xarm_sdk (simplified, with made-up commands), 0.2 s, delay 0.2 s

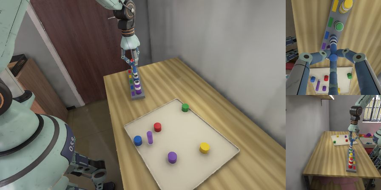R 451 294 182, 0 0 -100, 94 -35 0, 16, tips 0 -16 146, 14 8 146, -13 8 146. Base. Camera 328 -394 551, 16 74 -66, 95 -30 -11
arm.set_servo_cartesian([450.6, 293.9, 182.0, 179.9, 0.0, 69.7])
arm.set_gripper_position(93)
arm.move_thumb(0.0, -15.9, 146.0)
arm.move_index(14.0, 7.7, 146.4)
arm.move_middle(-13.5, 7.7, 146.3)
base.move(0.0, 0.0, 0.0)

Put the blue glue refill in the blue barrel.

arm.set_servo_cartesian([450.6, 293.5, 176.9, 179.9, -0.1, 69.7])
arm.set_gripper_position(4)
arm.move_thumb(0.0, -4.3, 140.4)
arm.move_index(-1.8, -0.8, 137.3)
arm.move_middle(1.7, -0.9, 137.3)
base.move(0.1, 0.1, 0.0)
